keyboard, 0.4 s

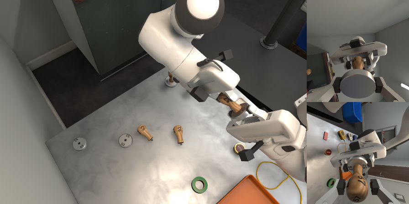R 189 512 292, 77 43 -47, 24 -88 -42, 45. L 238 541 261, -76 -44 48, 37 -90 -23, 57. Camera 796, 0 88 48, 100 0 0

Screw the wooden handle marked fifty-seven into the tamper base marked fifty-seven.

R> i13 e7 l7 x18 L> k12 q7 j8 x10
